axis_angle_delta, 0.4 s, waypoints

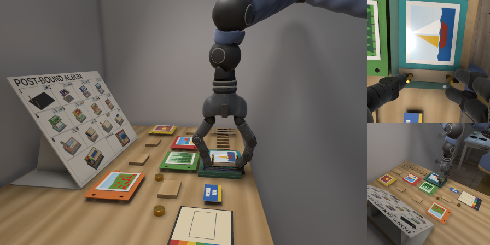R 553 -235 46, -2 -1 -100, -94 -35 2, 68, tips 0 -46 176, 15 51 178, -15 38 174. Base. Camera 347 365 295, 46 -85 -23, -88 -48 -1

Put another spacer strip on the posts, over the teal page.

position: 0.0 0.0 0.0; gripper: 7.6; thumb: 0.0 -0.5 0.1; index: 0.0 0.5 0.0; middle: 0.0 0.5 0.5
base: 0.0 0.0 0.0
